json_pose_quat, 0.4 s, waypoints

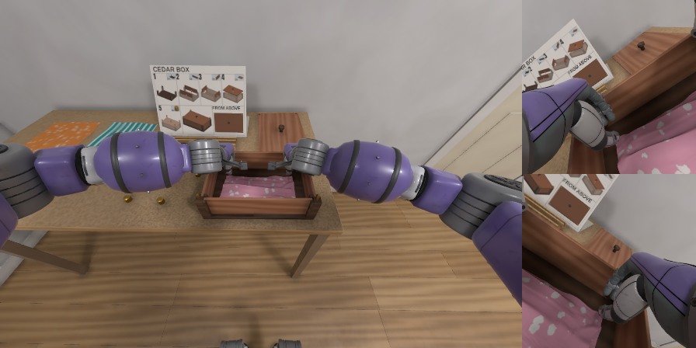R 572 -93 84, 16 0 -99, 99 -1 16, 18, tips 15 30 125, 21 63 125, 4 64 125, -13 64 122. L 573 107 85, 16 0 -99, -99 1 -16, 18, tips 15 -30 124, 21 -64 125, 4 -64 125, -12 -63 122. Base. Head 0 49. Camera 160 0 523, 66 0 -75, 0 -100 0
{"right": {"position": [0.572, -0.093, 0.084], "rotation": [0.056, 0.708, 0.702, 0.054], "gripper": 0.018, "thumb": [0.015, 0.030, 0.125], "index": [0.021, 0.063, 0.125], "middle": [0.004, 0.064, 0.125], "ring": [-0.013, 0.064, 0.122]}, "left": {"position": [0.573, 0.107, 0.085], "rotation": [0.057, -0.702, 0.708, -0.055], "gripper": 0.018, "thumb": [0.015, -0.030, 0.124], "index": [0.021, -0.064, 0.125], "middle": [0.004, -0.064, 0.125], "ring": [-0.012, -0.063, 0.122]}, "base": [0.000, 0.000, 0.000], "head": [0.000, 0.851]}

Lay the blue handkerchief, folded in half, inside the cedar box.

{"right": {"position": [0.563, -0.092, 0.131], "rotation": [0.031, 0.710, 0.703, 0.029], "thumb": [0.015, 0.031, 0.125], "ring": [-0.013, 0.063, 0.122]}, "left": {"position": [0.565, 0.107, 0.131], "rotation": [0.029, -0.704, 0.709, -0.029], "gripper": 0.019, "ring": [-0.012, -0.064, 0.122]}, "head": [0.002, 0.851]}
